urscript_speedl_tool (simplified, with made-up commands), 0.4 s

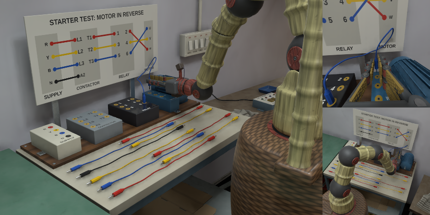R -45 434 1473, -72 7 69, 69 1 72, 11. Base. Camera 561, 0 35 93, 100 1 0

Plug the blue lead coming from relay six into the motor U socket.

speedl(in_tool([-0.008, 0.000, 0.000, 0.00, 0.00, 0.00]), a=5)
rq_move(255)
set_base([0.000, 0.000, 0.000])
